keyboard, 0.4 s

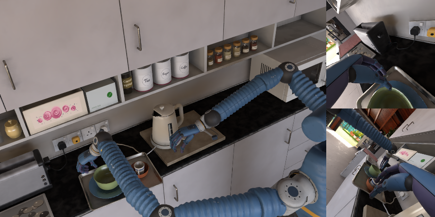R 7 1201 1309, -46 87 -18, -83 -50 -26, 29, tips 15 20 144, 23 64 142, 6 64 142, -10 65 137. L -443 1230 1247, -1 97 26, 97 -6 25, 27, tips 15 -20 145, 23 -62 142, 6 -63 142, -10 -65 137. Camera 2210, -4 58 81, 100 6 0

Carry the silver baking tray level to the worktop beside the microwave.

R> a64 f44 s40 x1 L> a62 f44 w6 k2 l5 z4 thumb 0 2 -1 index 0 -2 0 middle 0 -2 0
